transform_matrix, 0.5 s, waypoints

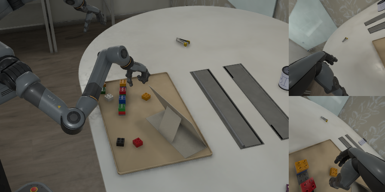R 551 -429 1161, -1 1 -100, 96 -29 -1, 46, tips 17 15 123, 26 78 125, 6 78 124, -13 40 67. L 601 -83 1312, 0 0 -100, -100 0 0, 96, tips 17 13 122, 29 -106 123, 6 -107 125, -18 -107 121. Camera -498 -1458 2225, 57 54 -62, 68 -73 0
right matrix: 0.286 0.958 -0.013 0.551 0.958 -0.286 0.006 -0.429 0.002 -0.015 -1.000 1.161; gripper: 0.046; thumb: 0.017 0.015 0.123; index: 0.026 0.078 0.125; middle: 0.006 0.078 0.124; ring: -0.013 0.040 0.067
left matrix: 0.000 -1.000 0.000 0.601 -1.000 0.000 0.000 -0.083 0.000 0.000 -1.000 1.312; gripper: 0.096; thumb: 0.017 0.013 0.122; index: 0.029 -0.106 0.123; middle: 0.006 -0.107 0.125; ring: -0.018 -0.107 0.121

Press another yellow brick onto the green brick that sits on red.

right matrix: -0.018 1.000 -0.005 0.576 1.000 0.018 0.000 -0.462 0.000 -0.005 -1.000 1.141; index: 0.026 0.079 0.125; ring: -0.013 0.041 0.065
